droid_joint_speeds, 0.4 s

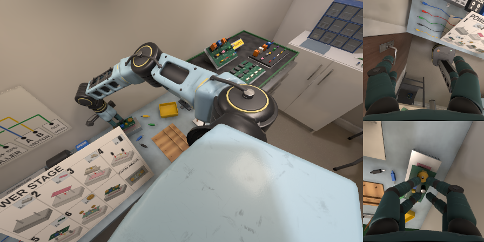R joints 85 23 -119 56 98 -67 38, 576 -234 904, -2 -13 -99, 100 -8 0, 9, tips 19 -13 131, 19 13 131, -19 12 131, -19 -12 131. L joints 158 70 -137 97 -69 107 -69, 412 411 1268, 0 0 -100, 0 -100 0, 112, tips 19 66 131, 19 -66 131, -19 -66 131, -19 66 131. Torso joints 808. Base. Head -60 56. Camera 90 -60 1496, 28 -49 -83, -86 -50 0

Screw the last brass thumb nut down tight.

[0.02, 0.12, 0.02, 0.19, -0.12, 0.30, -2.08, 0.92, 0.000, 0.000, 0.000, 0.000, 0.000, 0.000, 0.000, 0.000, 0.000, 0.000, 0.000, 0.000, 0.00, -0.01, 0.00, -0.01, 0.00, 0.00, 0.00, 0.00, 0.000, 0.000, 0.000, 0.000, 0.000, 0.000, 0.000, 0.000, 0.000, 0.000, 0.000, 0.000, -0.003, 0.000, 0.000, 0.000, 0.00, 0.00]
